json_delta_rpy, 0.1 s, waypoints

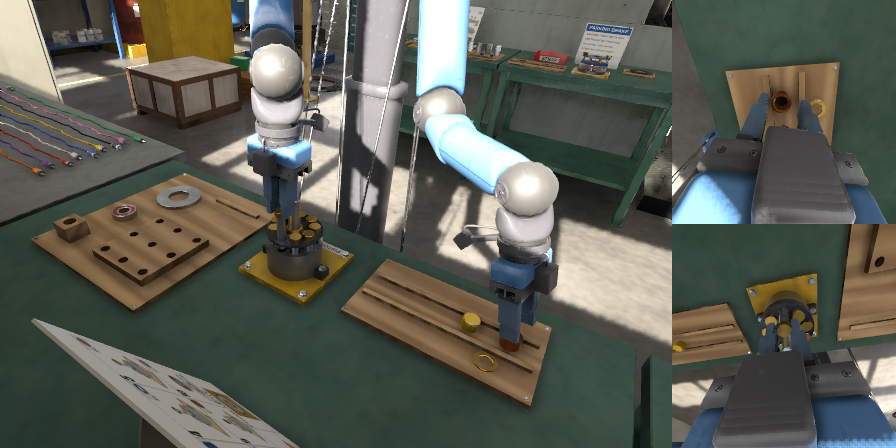R 496 157 151, 0 0 -100, 0 -100 0, 21. L 412 564 50, 6 25 -97, 97 -25 0, 44. Base. Camera 956 550 516, -71 -43 -55, -55 83 5

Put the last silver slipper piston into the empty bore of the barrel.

{"right": {"position": {"x": -0.2, "y": 0.3, "z": -13.9}, "rotation": {"roll": -0.1, "pitch": -0.3, "yaw": 0.0}, "grip": 0.00}, "left": {"position": {"x": -0.4, "y": -0.1, "z": 0.4}, "rotation": {"roll": -0.5, "pitch": 0.4, "yaw": 0.1}, "grip": 0.48}, "base": {"forward": 0.5, "left": 0.0, "turn_left": 0.0}}
